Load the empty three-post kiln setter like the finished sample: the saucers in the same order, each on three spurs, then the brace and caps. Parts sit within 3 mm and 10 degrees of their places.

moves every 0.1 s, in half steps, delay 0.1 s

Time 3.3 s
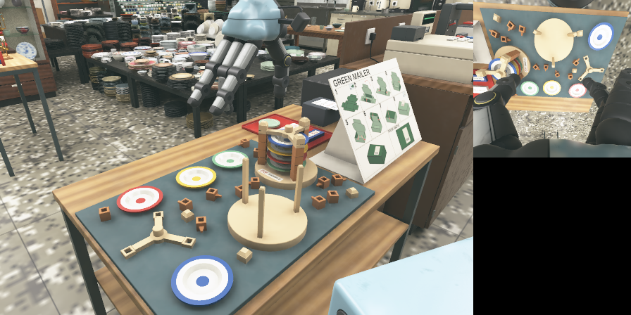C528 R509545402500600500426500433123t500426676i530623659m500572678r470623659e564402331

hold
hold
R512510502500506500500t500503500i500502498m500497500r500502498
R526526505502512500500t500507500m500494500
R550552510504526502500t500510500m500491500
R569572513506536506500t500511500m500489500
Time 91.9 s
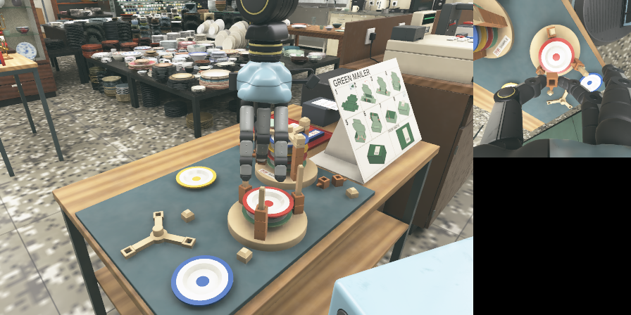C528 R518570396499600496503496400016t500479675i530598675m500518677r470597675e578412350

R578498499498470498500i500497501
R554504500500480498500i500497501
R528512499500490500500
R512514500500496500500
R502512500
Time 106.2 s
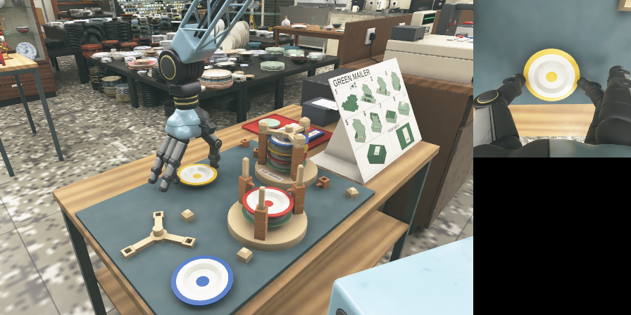C528 R472606439505600494422500437100t500436676i530609669m500560678r470609670e532464382

R517376479r500494503
R531376467i500499500r500494503
R550388448498502498500
R568408431498504498500i500503498r500494503e548398438
R581440415496506498500e550406436
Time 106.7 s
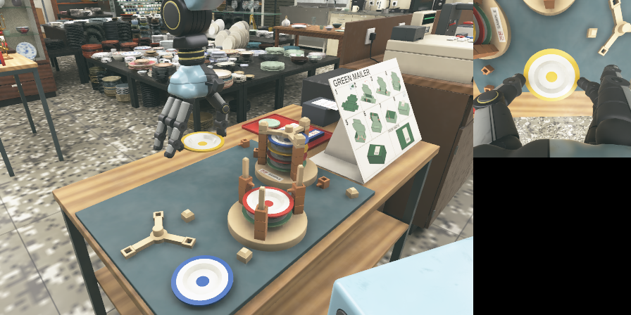C528 R480578431505600494421501439100t500436676i530602674m500560678r470601674e540441372

R589466405496506498500
R594488398496506498500r500497501
R594498398496506498500
R590502403
R581504413496504498500
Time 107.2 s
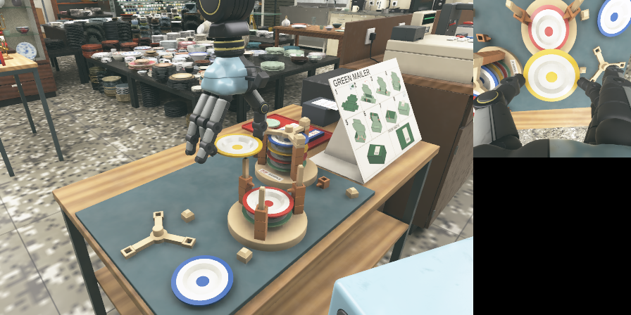C528 R502572407505600493418500443101t500436676i530605672m500560678r470595676e553421356

R564504434
R546504452498504496500
R529502471498502498500
R517502481
R510502490
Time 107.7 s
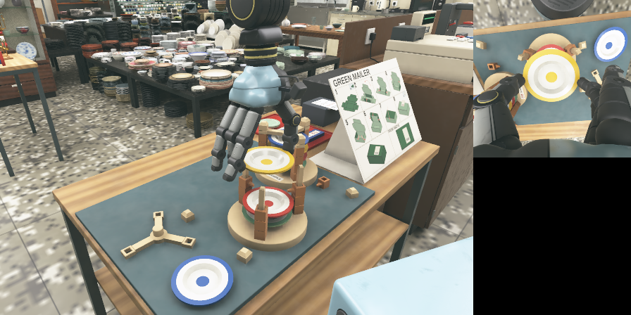C528 R515573393506599491417500445101t500436676i530605672m500560678r470595676e559413348

R506502496498500498500
R502502498
hold
hold
hold
R500512500500500502500
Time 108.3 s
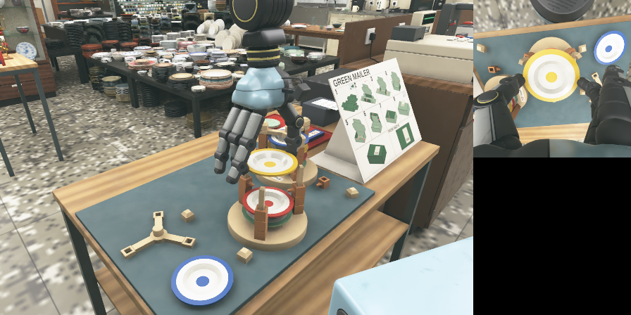C528 R515573392507599490417500445101t500436676i530605672m500560678r470595676e559413348

R502528502498500504500
R502554502
R502572502
R500570500
R500554500t500510500i500502499m500485500
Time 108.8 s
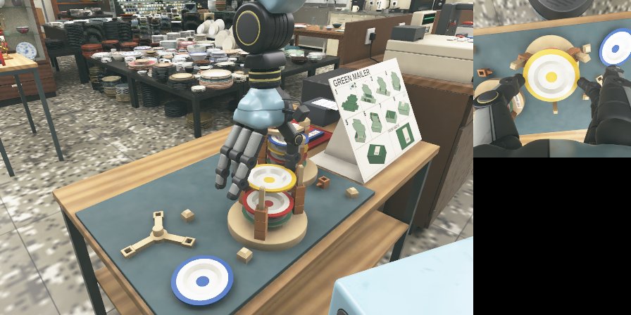C528 R515586393505599489417498445101t500436676i530605672m500560678r470595676e557420357

R500534500t500503500i500501500m500495500
R500522498t500499500m500501500
R500510500
Rt500499500
Rt500499500m500501500
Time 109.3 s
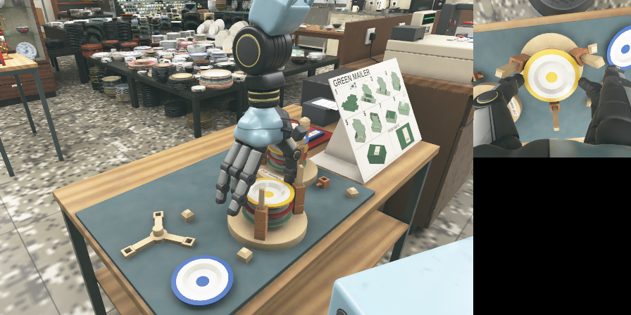C528 R515592393505599489417498445105t500434676i530605672m500562678r470595676e554423360

Rt500496501i500502499m500503500r500502499
Rt500496501
R500492500t500497501
R500478500t500495500i500509493m500504500r500514493
R514460511502500502500t500494499m500507500r500520488
R539446531506500504500i500510493r500519488
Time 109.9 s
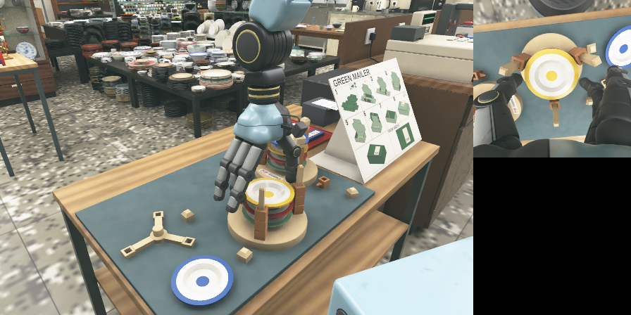C528 R516588393505599490417499444116t500428677i530611668m500567678r470607670e557421358

R566444554510500508500t500495499i500514489m500494500r500518486
R587448571512498510500t500500499m500488500
R599456582512498510500t500505500m500487500r500508494
R603462586514498509500t500510500m500489500
R601474584514498509500t500511500m500490500
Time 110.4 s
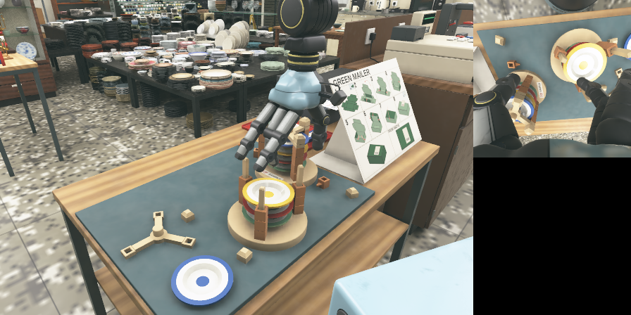C528 R537575411498600500418498443106t500428676i530625657m500557678r470625656e576414352

R599486580516498509500t500511500m500489500
R585518571514500507500t500510500m500488500
R564560554510500506500t500509500m500488500
R537594531506500504500t500510500m500488500
R517606515t500510500m500490500
